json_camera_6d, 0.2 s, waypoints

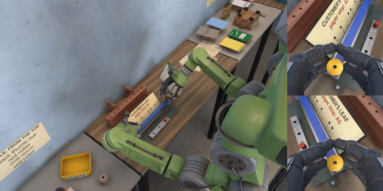R 108 -3 1314, -60 72 34, -43 -65 62, 0, tips 18 -7 146, 18 6 146, -18 20 146, -18 -21 146. L -52 148 1188, 21 -4 98, 97 15 -20, 0, tips 18 7 145, 18 -6 146, -18 -20 147, -18 20 147. Base. Camera 1078, -5 -67 -74
{"right": {"position": [0.108, -0.003, 1.314], "rotation": [-0.673, -0.226, -0.704, -0.433, -0.651, 0.623], "gripper": 0.000, "thumb": [0.018, -0.007, 0.146], "index": [0.018, 0.006, 0.146], "middle": [-0.018, 0.020, 0.146], "ring": [-0.018, -0.021, 0.146]}, "left": {"position": [-0.052, 0.148, 1.188], "rotation": [0.138, -0.988, -0.074, 0.969, 0.150, -0.197], "gripper": 0.000, "thumb": [0.018, 0.007, 0.145], "index": [0.018, -0.006, 0.146], "middle": [-0.018, -0.020, 0.147], "ring": [-0.018, 0.020, 0.147]}, "base": [0.000, 0.000, 0.000]}

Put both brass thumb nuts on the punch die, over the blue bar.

{"right": {"position": [0.107, 0.001, 1.317], "rotation": [-0.673, -0.226, -0.704, -0.433, -0.651, 0.623], "gripper": 0.000, "thumb": [0.018, -0.004, 0.145], "index": [0.018, 0.003, 0.145], "middle": [-0.018, 0.014, 0.145], "ring": [-0.018, -0.015, 0.145]}, "left": {"position": [-0.052, 0.151, 1.190], "rotation": [0.138, -0.988, -0.074, 0.969, 0.150, -0.197], "gripper": 0.000, "thumb": [0.018, 0.005, 0.144], "index": [0.018, -0.001, 0.145], "middle": [-0.018, -0.015, 0.145], "ring": [-0.018, 0.016, 0.145]}, "base": [0.000, 0.000, 0.000]}
